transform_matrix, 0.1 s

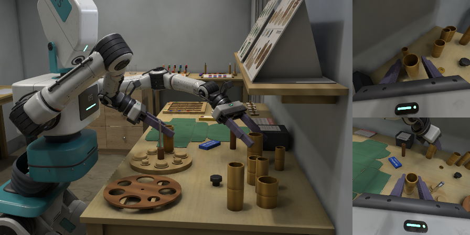R 419 57 96, 81 14 -57, 17 -98 0, 39. L 720 -18 90, 63 -53 -57, -64 -77 0, 72. Base. Camera 579 -1248 458, -10 97 -23, 99 10 -2
right matrix: 0.557 0.174 0.812 0.419 0.099 -0.985 0.143 0.057 0.825 0.001 -0.566 0.096; gripper: 0.039
left matrix: 0.439 -0.641 0.630 0.720 -0.363 -0.768 -0.528 -0.018 0.822 0.003 -0.569 0.090; gripper: 0.072
base: 0.000 0.000 0.000

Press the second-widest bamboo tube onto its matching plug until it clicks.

right matrix: 0.558 0.173 0.811 0.419 0.101 -0.985 0.140 0.056 0.823 0.004 -0.568 0.085; gripper: 0.027
left matrix: 0.437 -0.640 0.632 0.720 -0.362 -0.768 -0.528 -0.018 0.823 0.002 -0.567 0.090; gripper: 0.040
